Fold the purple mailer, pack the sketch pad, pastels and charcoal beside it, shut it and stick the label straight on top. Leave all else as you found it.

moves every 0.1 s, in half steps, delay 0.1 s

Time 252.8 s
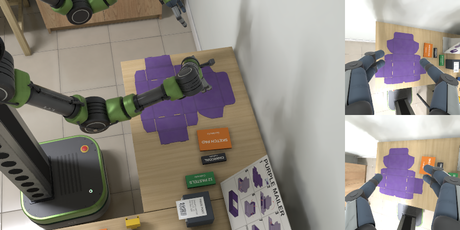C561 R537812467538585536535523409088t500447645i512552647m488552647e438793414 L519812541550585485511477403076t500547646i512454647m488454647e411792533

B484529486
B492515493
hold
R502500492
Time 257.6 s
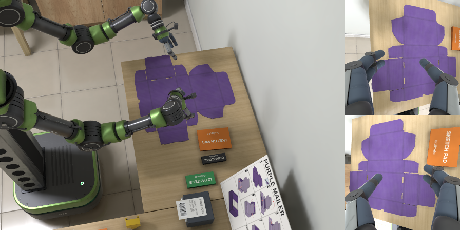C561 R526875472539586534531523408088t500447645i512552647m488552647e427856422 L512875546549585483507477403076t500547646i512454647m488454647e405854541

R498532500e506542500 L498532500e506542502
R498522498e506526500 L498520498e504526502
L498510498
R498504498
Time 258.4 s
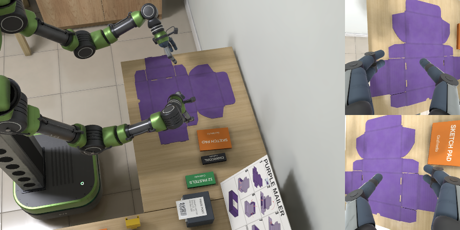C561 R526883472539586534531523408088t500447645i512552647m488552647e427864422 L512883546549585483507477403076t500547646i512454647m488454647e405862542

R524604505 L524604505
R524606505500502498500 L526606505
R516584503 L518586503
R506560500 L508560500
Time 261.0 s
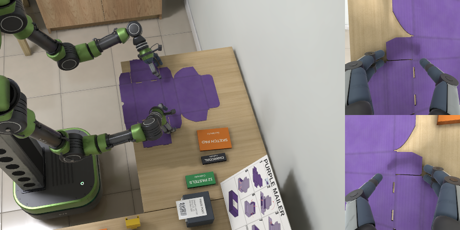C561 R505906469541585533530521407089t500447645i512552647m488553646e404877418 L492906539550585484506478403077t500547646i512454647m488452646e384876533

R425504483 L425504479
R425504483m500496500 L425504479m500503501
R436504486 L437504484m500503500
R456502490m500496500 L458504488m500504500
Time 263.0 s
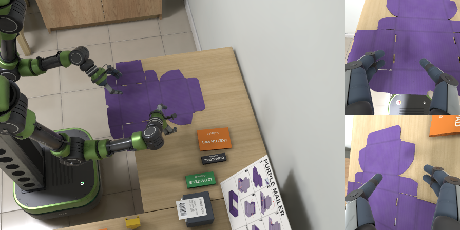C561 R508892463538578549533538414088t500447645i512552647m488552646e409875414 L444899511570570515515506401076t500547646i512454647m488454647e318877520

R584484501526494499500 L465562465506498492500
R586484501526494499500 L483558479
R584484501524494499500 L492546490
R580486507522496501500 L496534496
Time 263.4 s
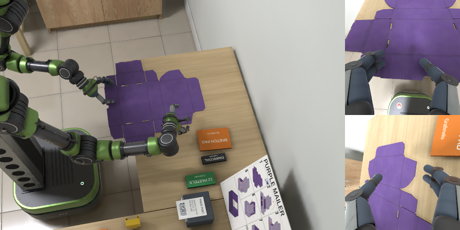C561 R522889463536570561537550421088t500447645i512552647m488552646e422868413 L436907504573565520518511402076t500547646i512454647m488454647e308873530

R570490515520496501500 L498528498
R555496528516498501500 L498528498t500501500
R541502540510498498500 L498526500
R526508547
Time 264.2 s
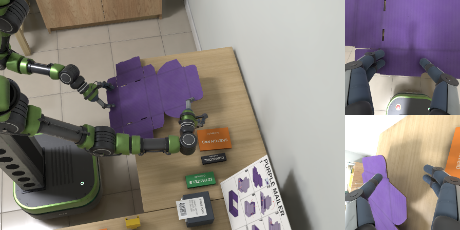C561 R538889473534561572539560431088t500447645i512552647m488552646e441852416 L436914504574565520518511402076t500547646i512454647m488454647e308872530

hold
hold
R498498502
hold
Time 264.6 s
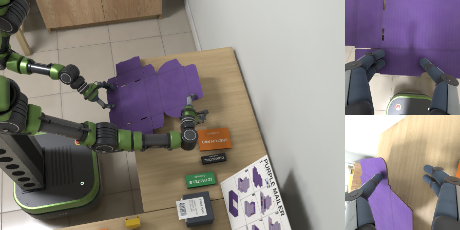C561 R539891478534561572539560430088t500447645i512552647m488552646e442850418 L436914504573565520518510402076t500547646i512454647m488454647e308872530

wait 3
L500500500
R498498500
hold
hold
R491484526
R486472550500498498500
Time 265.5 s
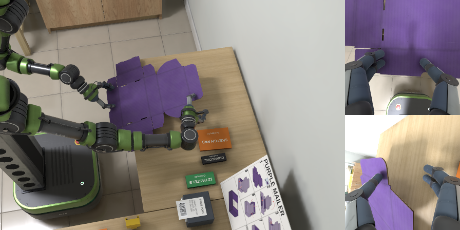C561 R539890478534561572539560430088t500447645i512552647m488552646e442850418 L436915504573565520518511402076t500547646i512454647m488454647e308872530

R479470573
R479476579 L500498500
R477478573
R480478559
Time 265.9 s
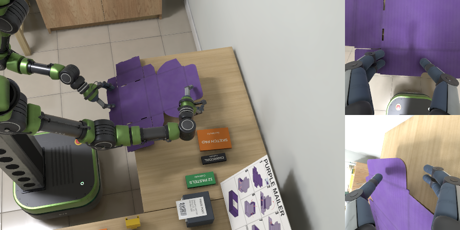C561 R536886489534561572540560431088t500447645i512552647m488552646e440852422 L436914504573565520518511402076t500547646i512454647m488454647e308872530

R485482537
hold
hold
hold
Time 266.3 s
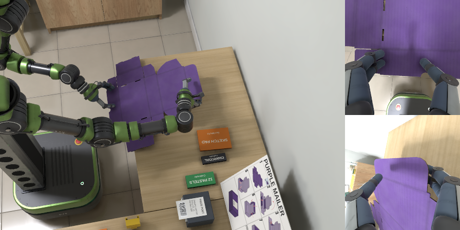C561 R534884496534560572540560431088t500447645i512552647m488552646e438854425 L436914504573565520518511402076t500547646i512454647m488454647e308872530

hold
L500474500500500498500
L508450502502500496500
L536436505505502484500
L566440510507502472500
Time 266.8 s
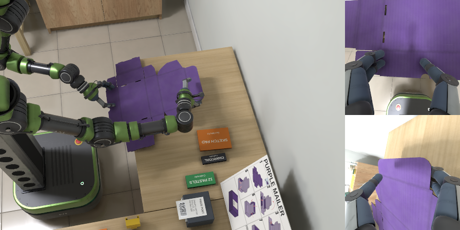C561 R534884496534560572540560431088t500447645i512552647m488552646e438854425 L437911504574564520518511402076t500547646i512454647m488454647e308872530

L590458515509504462500
L596478515509504460500
L576498513507502470500
L548514510505500480500
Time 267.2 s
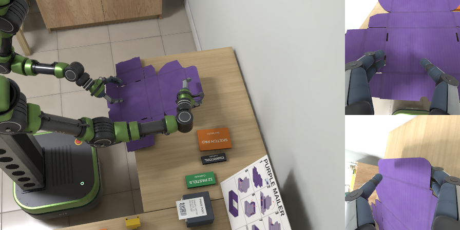C561 R534884496534560572540560431088t500447645i512552647m488552646e438854425 L449904506584550521518512402076t500547646i512454647m488454647e314875526

L524526505
L512532502
L510534502
L510532502
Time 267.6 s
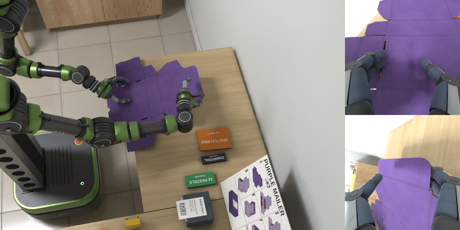C561 R534884496534560572540560431088t500447645i512552647m488552646e438854425 L456907507588542522519512402076t500547646i512454647m488454647e318877525

L506526502
hold
hold
Ri500499500
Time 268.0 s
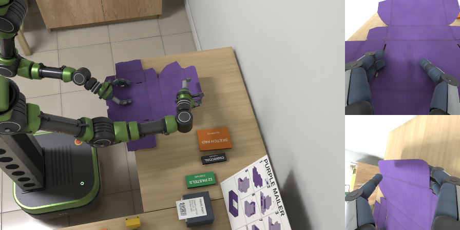C561 R534884496534560572540560431088t500447645i512553647m488552646e438854425 L457909507589541521518511402075t500546645i512454647m488454647e319877524

L500514502504500504500
hold
hold
Rm500499501 L500514502t500502501
R484482497502500492500i500498500
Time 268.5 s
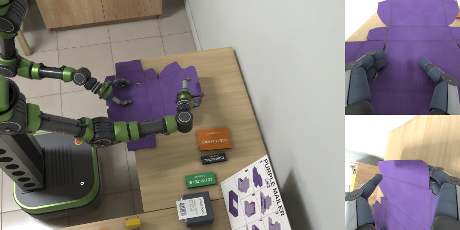C561 R534884496534560572540560431088t500447645i512553647m488553646e438853425 L457909507589541521518511402075t500546645i512454647m488454647e319878524

R456452494505500480500
R426422489507500466500
R402402486508498458500 Lt500503500
R387396484510498452500m500498500
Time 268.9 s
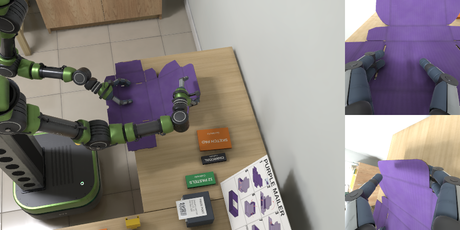C561 R530878495539556573545558432088t500447645i512552647m488553647e431860424 L457909507589541521518510402075t500546646i512454647m488454647e319878524

R377400480510498450500
R367412477512500450500i500501500m500497500
R357426475512500450500i500501500m500496500 Lt500503500
R351442475512498450500
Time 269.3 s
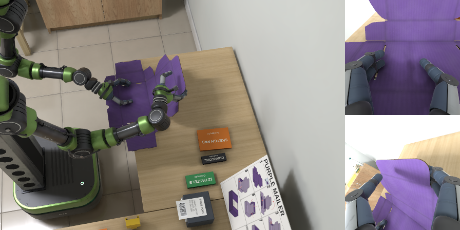C561 R512862492552540576559547435088t500447645i512551647m488554647e413873420 L457909507589541521518511402076t500547645i512454647m488454647e319878524

R345458472512498450500m500496500
R343474472512498450500
R343492472510500450500m500495500
R343508472510500450500
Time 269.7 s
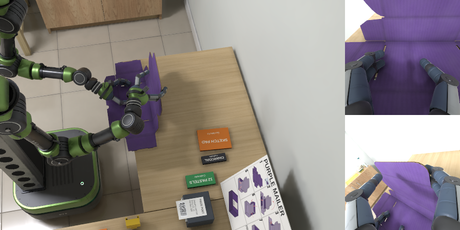C561 R491855488559523577569535437088t500447645i512552647m488553646e389881415 L457909507589541521518511402076t500547645i512454647m488454647e319878524

R345526472510498450500
R347542472510498450500
R353558473510498450500m500496501
R373564477510500456500
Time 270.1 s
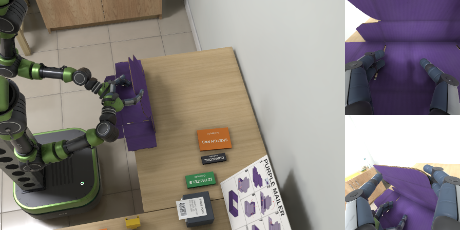C561 R463856482562500578577515438088t500447645i512552647m488552646e361882409 L457909507589541521518511402076t500547645i512454647m488454647e320878524

R418548485
R478518497502500490500
R546478510498498512500
R597452520495498528500
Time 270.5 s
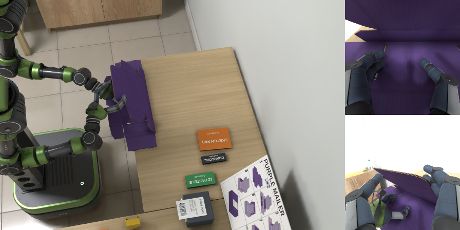C561 R447864479561485578579503439087t500447645i512552647m488551647e344878405 L457909507589541521518511402076t500547645i512454647m488454647e320878524

R631444527493500540500
R647452529492500544500m500498500 Lt500503501
R653464530490500546500m500499500
R655474530490500546500m500500501
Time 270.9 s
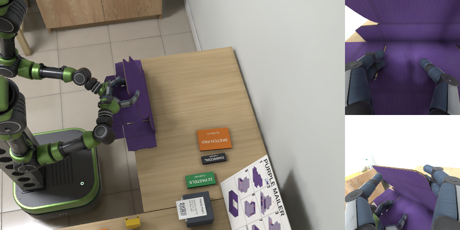C561 R465857483562498578578515439086t500447645i512552647m488550647e363882410 L457909507589541521518511402076t500547645i512454647m488454647e320878524

R657492530490502548500m500501500 Lt500503500
R655508530490502548500m500501500
R651526528492502548500
R641536527492502544500m500501500
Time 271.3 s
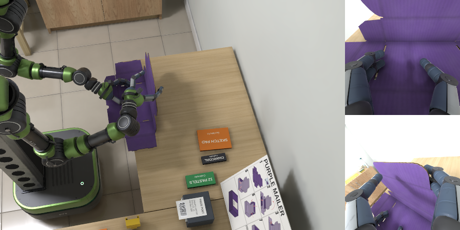C561 R489855488560518578572531438087t500447645i512552647m488550647e390881416 L457909507589541521518510402076t500547646i512454647m488454647e319878524

R619544522493502540500
R599546518493502534500m500502500
R584546511493502530500
R568538500493500526500
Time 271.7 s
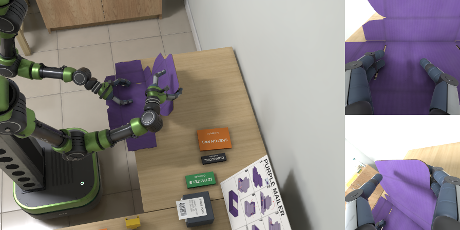C561 R510862492554534577563544436087t500447645i512552647m488551647e410874420 L457909507589541521518510402076t500547646i512454647m488454647e319878524

R539518477495500518500
R508492452
R473468421
R455456412
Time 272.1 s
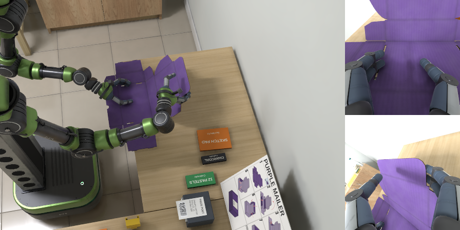C561 R518866490549542576558549435088t500447645i512552647m488552647e418870420 L457909507589541521518510402076t500547646i512454647m488454647e319878524

R460464433
R477480463500500502500 Lt500503499
hold
R498498498
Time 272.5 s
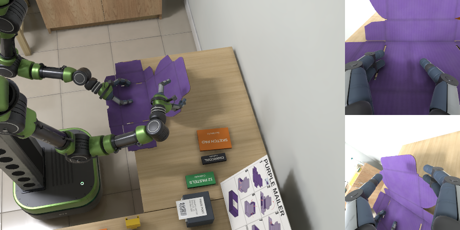C561 R512860478549543576557549435088t500447645i512552647m488552647e414873416 L457909507589541521518511402076t500547646i512454647m488454647e319878524

Lt500503500
R496498500t500502500i500498500m500499500
R466502491t500505500i500495500m500496500 L500512500499500514500
R421506477t500505500 L502512500497500526500
